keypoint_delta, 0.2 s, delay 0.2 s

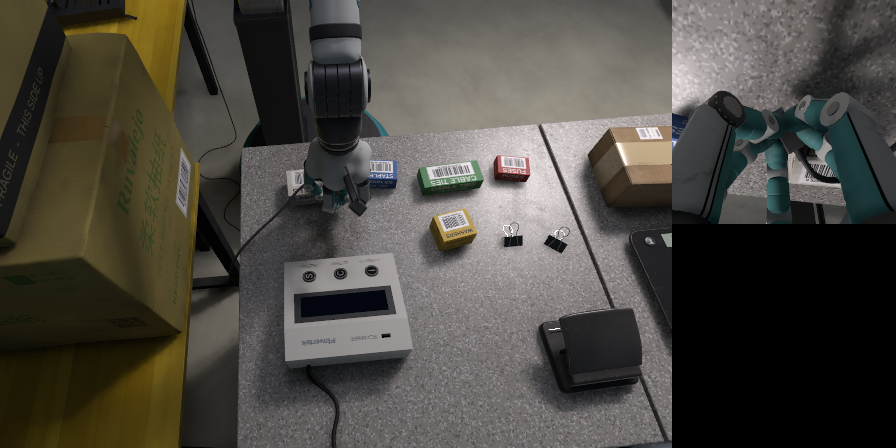R -3 642 398, 0 100 0, -79 0 62, 10, tips 0 -9 138, 12 -4 142, 14 9 144, -12 6 141, -11 -5 141. Camera 683, -1 88 47, 100 1 0

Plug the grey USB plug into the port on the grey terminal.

R500500500492500506508500494t500506496i480507485m481484483r516488487l518509486
